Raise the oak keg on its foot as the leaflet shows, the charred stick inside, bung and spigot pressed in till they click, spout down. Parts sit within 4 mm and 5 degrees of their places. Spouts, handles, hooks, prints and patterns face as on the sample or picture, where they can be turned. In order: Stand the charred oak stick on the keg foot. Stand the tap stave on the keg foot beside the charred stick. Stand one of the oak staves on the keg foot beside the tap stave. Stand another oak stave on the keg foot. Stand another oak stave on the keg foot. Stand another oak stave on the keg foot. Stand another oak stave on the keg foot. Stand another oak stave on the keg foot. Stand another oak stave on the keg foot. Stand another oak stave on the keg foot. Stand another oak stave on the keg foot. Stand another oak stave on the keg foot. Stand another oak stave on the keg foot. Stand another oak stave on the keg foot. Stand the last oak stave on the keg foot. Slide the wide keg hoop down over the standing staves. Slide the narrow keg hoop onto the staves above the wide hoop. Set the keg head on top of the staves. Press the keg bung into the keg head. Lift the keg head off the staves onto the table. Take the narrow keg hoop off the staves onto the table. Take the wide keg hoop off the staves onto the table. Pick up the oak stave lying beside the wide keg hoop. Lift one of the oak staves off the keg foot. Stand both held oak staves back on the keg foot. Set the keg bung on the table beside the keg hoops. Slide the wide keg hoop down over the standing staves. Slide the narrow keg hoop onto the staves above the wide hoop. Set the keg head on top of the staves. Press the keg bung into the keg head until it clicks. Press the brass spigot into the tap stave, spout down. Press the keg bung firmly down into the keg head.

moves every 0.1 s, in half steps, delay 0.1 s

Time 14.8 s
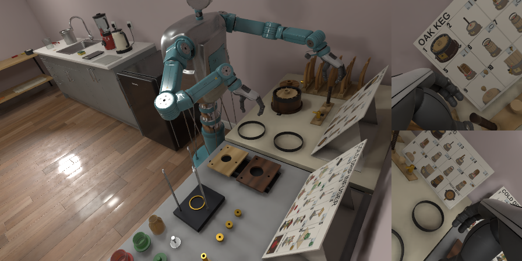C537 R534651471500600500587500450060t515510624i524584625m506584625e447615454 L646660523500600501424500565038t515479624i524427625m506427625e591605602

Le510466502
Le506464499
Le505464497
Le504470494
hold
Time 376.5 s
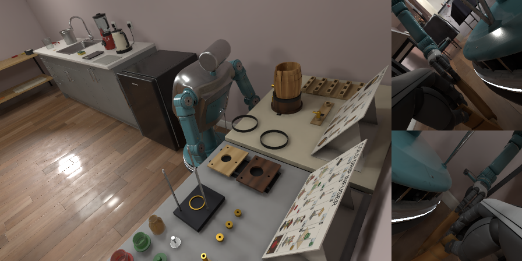C537 R500837553529594521563465570003t515537624i524554625m506555625e451734516 L524837578481593469565536567003t516463624i524446625m507445625e560734626

R495490494 L506490504497502504500
R496490496504498498500 L506490504496500504500
R496490493505498497500 L506490504496500504500
R495490494504500496500 L506490504497500504500
R495490494504500496500 L506490504497500504500
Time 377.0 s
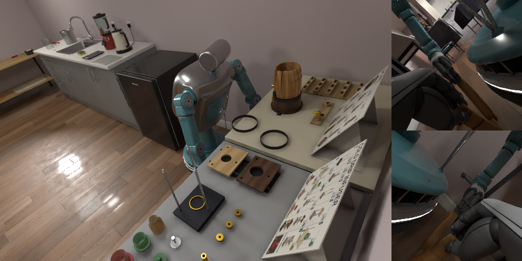C537 R499835551531592524561461569003t515537624i524554625m506555625e450733514 L526835579477592467564540566003t516463624i524446625m507445625e562733628

R496490496505500497500 L504490504496500504500
R496490493504500498500 L504490504
R495490494503500496500 L504490503497502504500
R495490494504500496500 L505490502496502504500
R496490496505500497500 L506492504496500506500
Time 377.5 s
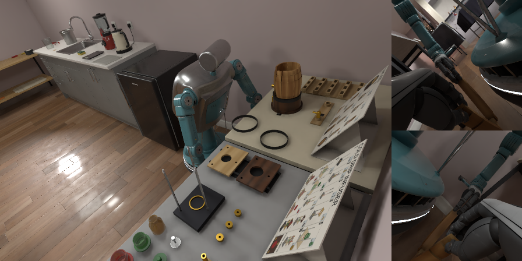C537 R497832550534590527560457567003t515537624i524554625m506555625e448732512 L527832580474590464563544564003t516463624i524446625m507445625e564732629

R497490495505500497500 L504492504
R497490495 L504490504497500504500
R496490493503498496500 L506490504497500504500
R497490495504498496500 L505490502497500504500
R497490495 L504490503497500504500
